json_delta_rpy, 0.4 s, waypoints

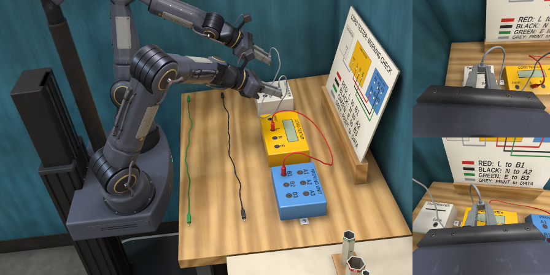R 553 65 197, 83 13 -54, 18 -98 4, 16. L 549 258 214, 76 -1 -65, -9 -99 -8, 16. Camera 397 -1169 1003, -6 79 -61, 99 -3 -13

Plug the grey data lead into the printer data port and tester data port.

{"right": {"position": {"x": -4.1, "y": 30.2, "z": -10.0}, "rotation": {"roll": 0.2, "pitch": 3.7, "yaw": -7.1}, "grip": 0.00}, "left": {"position": {"x": -0.2, "y": -4.9, "z": -15.0}, "rotation": {"roll": -3.4, "pitch": -3.3, "yaw": 3.4}, "grip": 0.00}}
